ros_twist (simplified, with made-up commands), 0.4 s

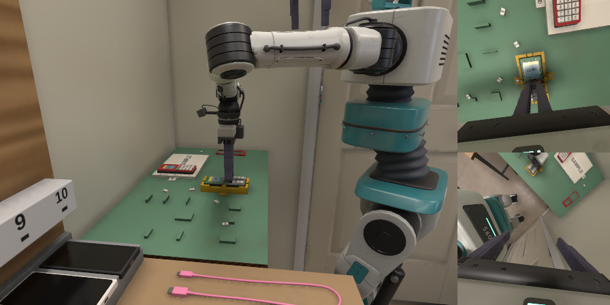R 313 -27 504, -4 -11 -99, 92 -40 1, 128. L 404 280 47, 0 0 -100, 52 -85 0, 14. Base. Camera -126 938 388, 60 -74 -30, -78 -63 0

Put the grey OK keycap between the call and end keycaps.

right_twist: {linear: {x: 0.000, y: 0.000, z: 0.000}, angular: {x: 0.00, y: 0.00, z: 0.00}}
right_gripper: {position: 0.128}
left_twist: {linear: {x: 0.000, y: 0.000, z: -0.001}, angular: {x: 0.00, y: 0.00, z: 0.00}}
left_gripper: {position: 0.019}
cmd_vel: {linear: {x: 0.000, y: 0.000}, angular: {z: 0.000}}
